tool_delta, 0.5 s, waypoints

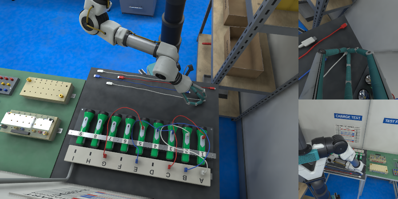R 264 780 362, 71 69 -15, 16 -36 -92, 4, tips 0 -11 198, 2 1 197, -10 7 199. Base. Camera 1594, 0 91 42, 100 0 0

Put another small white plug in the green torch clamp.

R500517480485491517496t500504498i500500500m503495498 B500500501
